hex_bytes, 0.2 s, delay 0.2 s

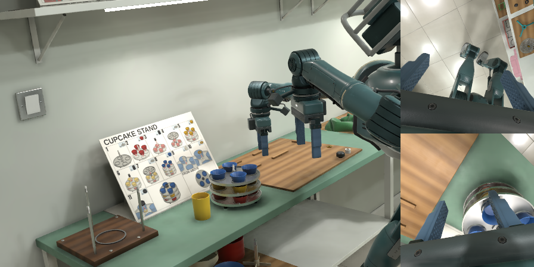R 165 535 1715, 0 100 1, 7 1 -100, 63. L 231 387 1232, 0 100 0, -12 0 99, 110. Base. Camera 689, -3 26 97, 99 10 0

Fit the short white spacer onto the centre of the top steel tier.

A7868F8638027F8714AB2800800800800800800000800800800
